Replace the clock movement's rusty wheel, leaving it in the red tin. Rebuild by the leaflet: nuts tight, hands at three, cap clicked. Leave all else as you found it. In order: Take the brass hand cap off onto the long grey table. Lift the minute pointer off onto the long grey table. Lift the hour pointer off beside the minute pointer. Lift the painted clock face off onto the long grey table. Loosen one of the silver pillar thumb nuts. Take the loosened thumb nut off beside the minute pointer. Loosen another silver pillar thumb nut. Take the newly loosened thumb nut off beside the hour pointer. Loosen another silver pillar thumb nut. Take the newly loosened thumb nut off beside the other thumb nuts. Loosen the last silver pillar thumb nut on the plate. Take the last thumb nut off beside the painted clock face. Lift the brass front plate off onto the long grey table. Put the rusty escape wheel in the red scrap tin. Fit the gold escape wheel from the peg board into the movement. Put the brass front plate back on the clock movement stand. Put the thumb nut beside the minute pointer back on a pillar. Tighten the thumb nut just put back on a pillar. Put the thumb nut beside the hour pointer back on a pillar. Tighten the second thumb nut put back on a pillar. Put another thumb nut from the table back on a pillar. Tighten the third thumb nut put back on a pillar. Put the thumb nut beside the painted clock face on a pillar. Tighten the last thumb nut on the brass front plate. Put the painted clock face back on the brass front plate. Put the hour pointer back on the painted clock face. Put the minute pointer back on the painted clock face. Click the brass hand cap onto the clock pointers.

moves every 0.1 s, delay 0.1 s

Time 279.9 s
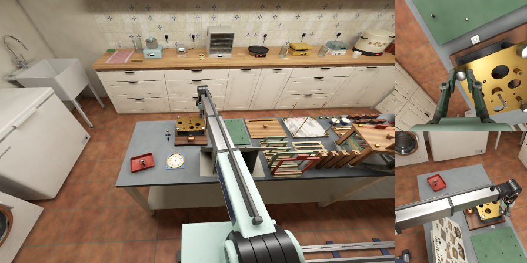C548 R512695478500600500448500415024e515637453 E498548

R500500499500573500500
R500500499500573500500
R500500499500573500500
R500500499500574500500
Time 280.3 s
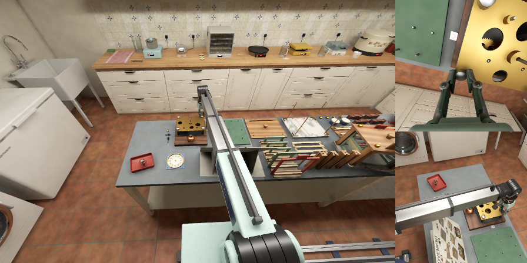C548 R512695478500600500403500476024e515637453 E498548

R500500499500574500500
R500500499500574500500
R500500499500573500500
R500500499500573500500
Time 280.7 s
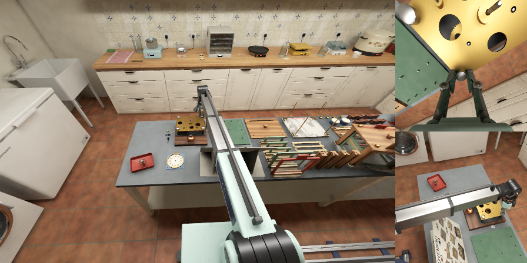C548 R512695478500600500428500569024e515637453 E498548

R500500499500573500500
R500500499500573500500
R500500499500574500500
R500500499500574500500
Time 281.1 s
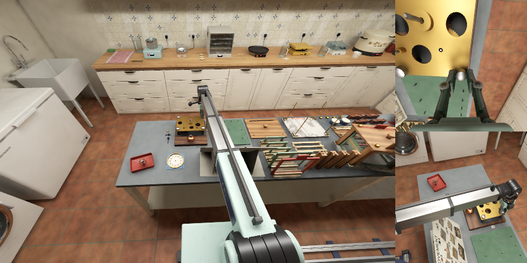C548 R512695478500600500509500600024e515637453 E498548

R500500499500572500500
R500500499500564500500
R500500499500554500500
R500500499500542500500
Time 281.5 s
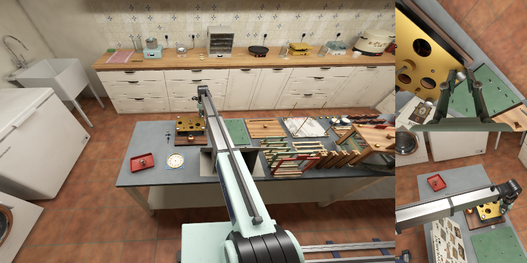C548 R512695478500600500577500563024e515637453 E498548

R500500499500532500510
R500500499500520500508
hold
hold
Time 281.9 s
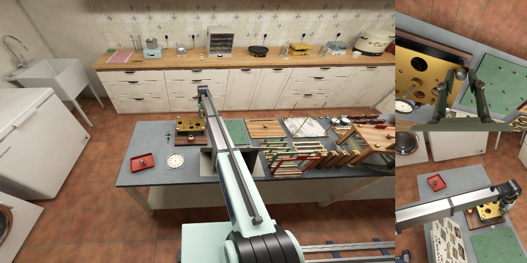C548 R512695478500600500592500539034e515637453 E498548

R500500501500496500500
R500500501500475500500
R500500500500452500500
R500500500500435500500
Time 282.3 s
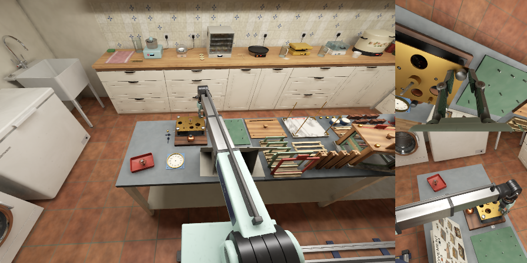C548 R512695478500600500585500553032e515637453 E498548

R500500500500429500500
R500500500500428500500
R500500500500428500500
R500500500500428500500
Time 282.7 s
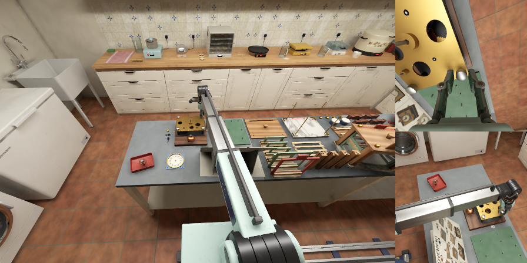C548 R512695478500600500504500600032e515637453 E498548

R500500500500427500500
R500500500500427500500
R500500500500427500500
R500500500500428500500
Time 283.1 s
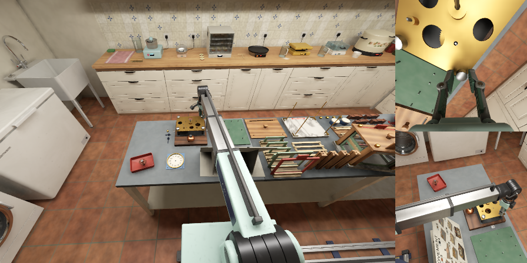C548 R512695478500600500425500566032e515637453 E498548

R500500500500428500500
R500500500500427500500
R500500500500427500500
R500500500500427500500
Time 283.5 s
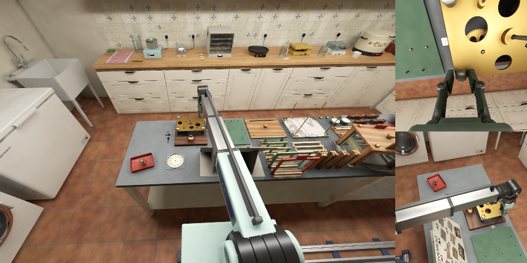C548 R512695478500600500402500482032e515637453 E498548

R500500500500428500500
R500500500500428500500
R500500500500428500500
R500500500500427500500
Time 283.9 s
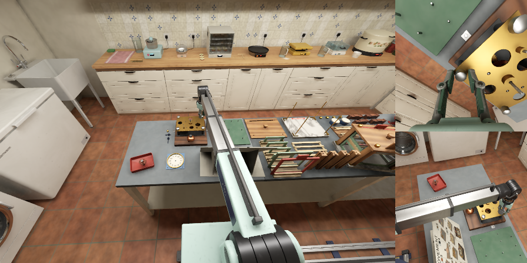C548 R512695478500600500452500412032e515637453 E498548

R500500500500429500500
R500500500500436500500
R500500500500447500500
R500500500500458500500
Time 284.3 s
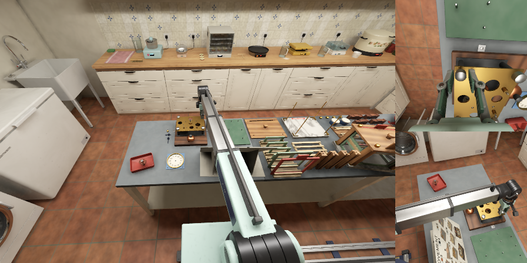C548 R512695478500600500522500402032e515637453 E498548

R500500500500469500468
R500500500500481500500
hold
hold
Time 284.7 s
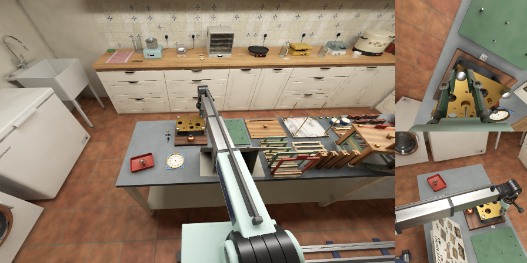C548 R512695478500600500555500416024e515637453 E498548

hold
hold
R500500499500525499500
R500500499500550499500
R500500499500567500500
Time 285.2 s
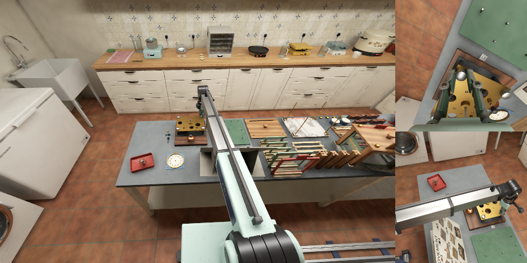C548 R512695478500600500549500413024e515637453 E498548

R500500499500572500500
R500500499500573500500
R500500499500573500500
R500500499500573500500
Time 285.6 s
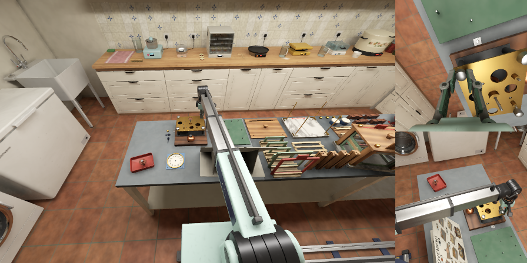C548 R512695478500600500458500409024e515637453 E498548

R500500499500573500500
R500500499500574500500
R500500499500574500500
R500500499500574500500
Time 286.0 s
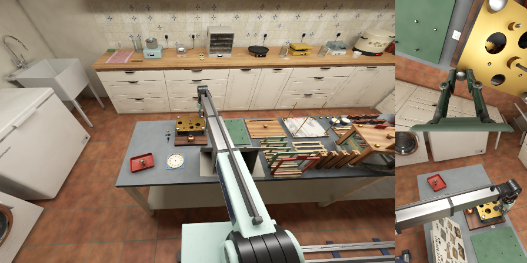C548 R512695478500600500406500465024e515637453 E498548

R500500499500573500500
R500500499500573500500
R500500499500573500500
R500500499500574500500
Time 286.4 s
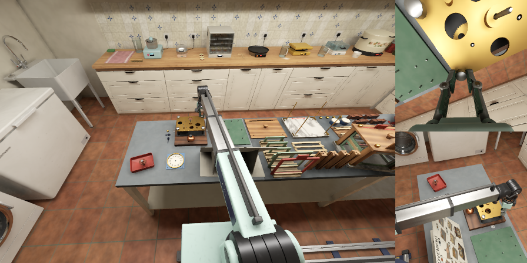C548 R512696478500600500421500561024e515637453 E498548

R500500499500574500500
R500500499500573500500
R500500499500573500500
R500500499500573500500
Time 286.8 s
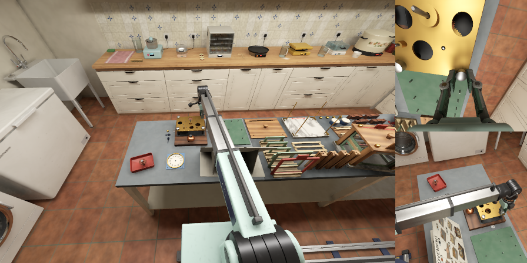C548 R512696478500600500487500599024e515637453 E498548

R500500499500572500500
R500500499500564500500
R500500499500554500500
R500500499500543500500
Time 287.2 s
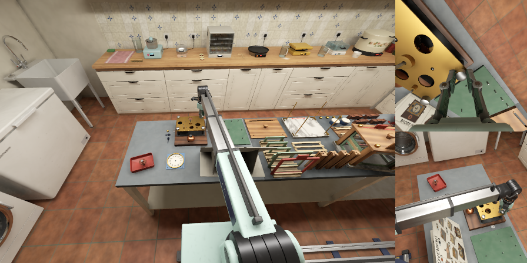C548 R512696478500600500566500575024e515637453 E498548

R500500499500532500510
R500500499500520500508
hold
hold
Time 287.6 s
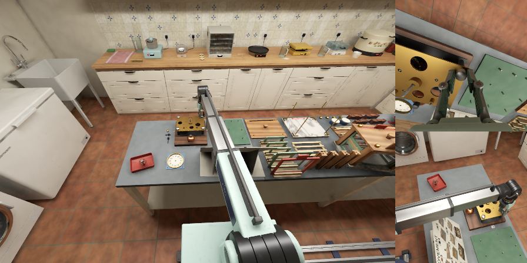C548 R512696478500600500592500539032e515637453 E498548

R500500501500497500500
R500500501500475500500
R500500500500452500500
R500500500500435500500
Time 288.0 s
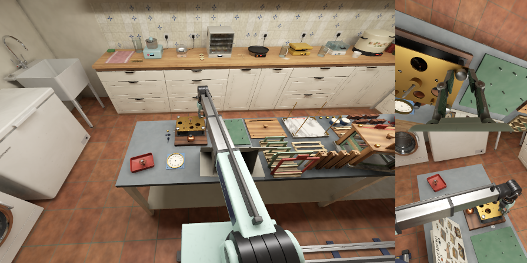C548 R512696478500600500585500553032e515637453 E498548

R500500500500429500500
R500500500500428500500
R500500500500428500500
R500500500500427500500
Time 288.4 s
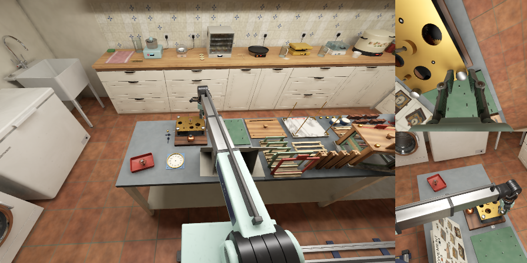C548 R512696478500600500526500597032e515637453 E498548

R500500500500427500500
R500500500500427500500
R500500500500428500500
R500500500500428500500
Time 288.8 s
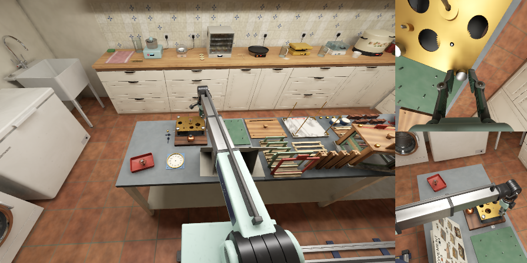C548 R512696478500600500432500574032e515637453 E498548

R500500500500427500500
R500500500500427500500
R500500500500427500500
R500500500500428500500
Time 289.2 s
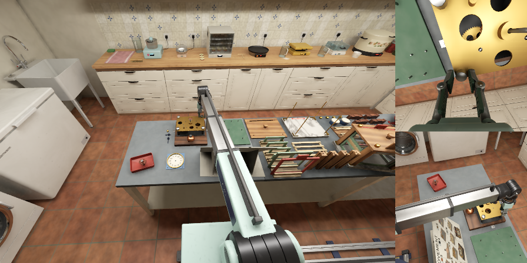C548 R512696478500600500400500505032e515637453 E498548

R500500500500428500500
R500500500500428500500
R500500500500427500500
R500500500500427500500
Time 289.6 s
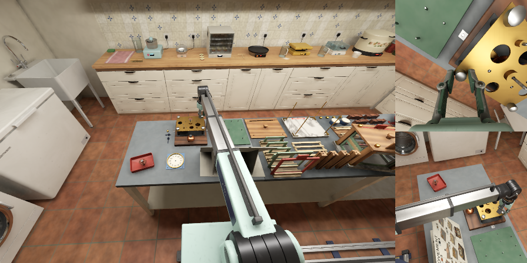C548 R512696478500600500442500418032e515637453 E498548

R500500500500429500500
R500500500500437499500
R500500500500447500500
R500499500500458500500
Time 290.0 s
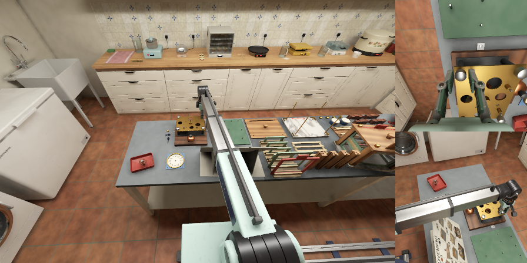C548 R512696478500600500521500402032e515637453 E498548

R500500500500469500468
R500500500500481500500
hold
hold
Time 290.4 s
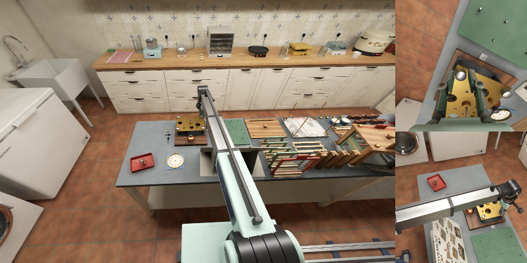C548 R512696478500600500553500415025e515637453 E498548

hold
hold
R500500499500523500500
R500500499500545500500
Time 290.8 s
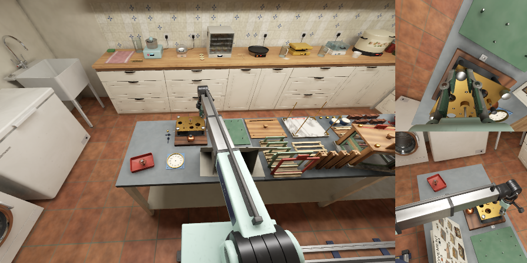C548 R512696478500600500554500416023e515637453 E498548

R500500499500561500500
R500500499500565500500
R500500499500566500500
R500500499500567500500
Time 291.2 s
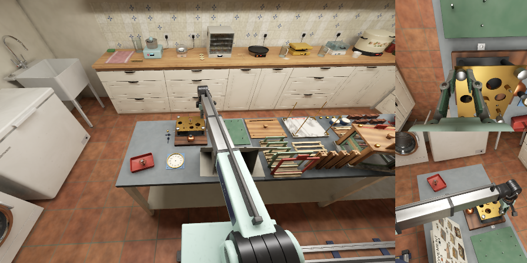C548 R512696478500600500496500400023e515637453 E498548

R500500499500567500500
R500500499500567500500
R500500499500567500500
R500500499500567500500
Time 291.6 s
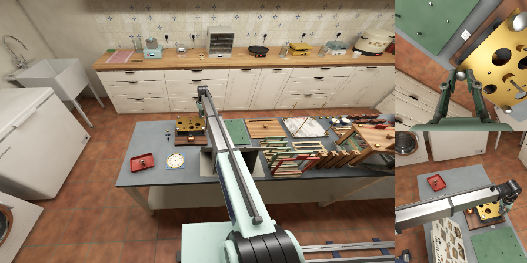C548 R512696478500600500419500442023e515637453 E498548

R500500499500567500500
R500500499500567500500
R500500499500567500500
R500500499500566500500
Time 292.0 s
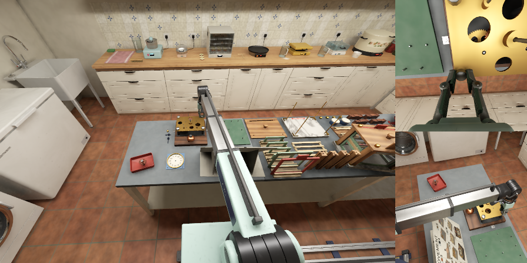C548 R512696478500600500402500519023e515637453 E498548

R500500499500566500500
R500500499500567500500
R500500499500567500500
R500500499500566500500
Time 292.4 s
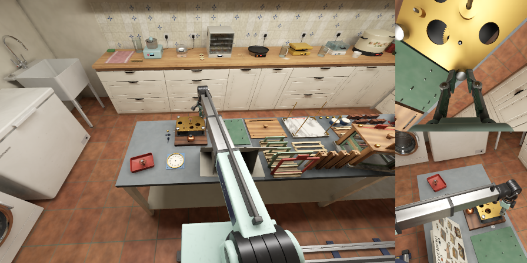C548 R512696478500600500446500584023e515637453 E498548

R500500499500562500500
R500500499500557500500
R500500499500550500500
R500500499500544500500
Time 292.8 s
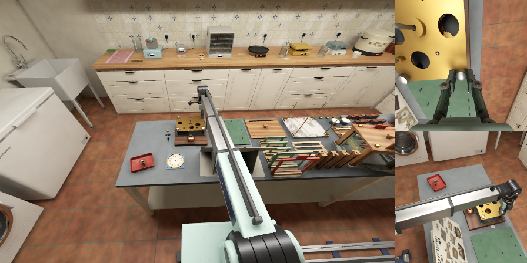C548 R512696478500600500509500600023e515637453 E498548

R500500499500538500500
R500500499500532500500
R500500499500522500500
hold
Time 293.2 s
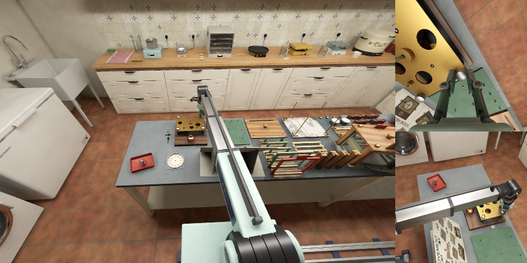C548 R512696478500600500556500583024e515637453 E498548

hold
hold
hold
R499500500500501500513
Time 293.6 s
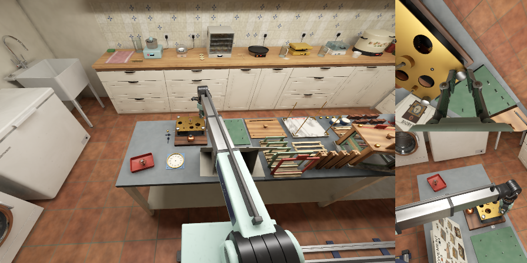C548 R512696478500600500561500580024e515637453 E498548

hold
hold
hold
hold
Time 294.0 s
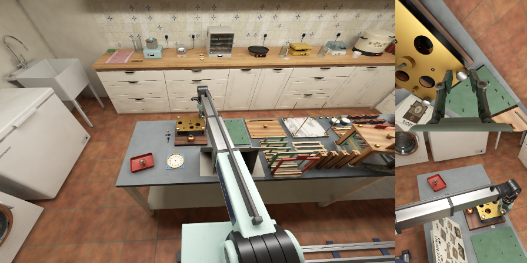C548 R512696478500600500561500579037e515637453 E498548

hold
R501488500
R500476499500498500485
R495464492500487500500
R488462482500474500500
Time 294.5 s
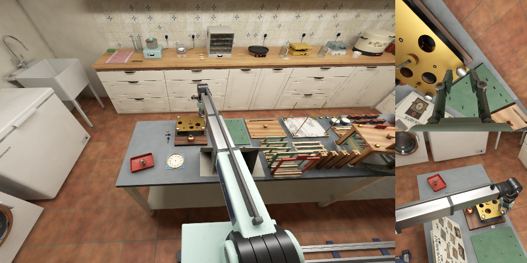C548 R512691477500600500560500580037e515634453 E498548

R476467466500467500500
R467477452500465500500
R460487442500466500500
R459494439500468500500
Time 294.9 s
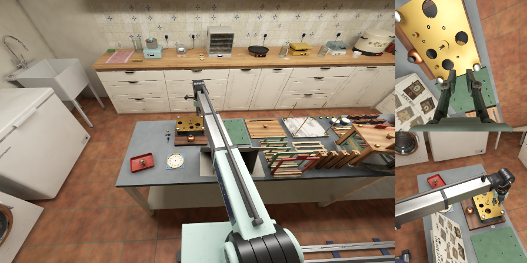C548 R503680465500600500525499597022e509623443 E498548

R458499438499468500500
R458500438499468500500
R458500438499467500500
R458500438500467501500
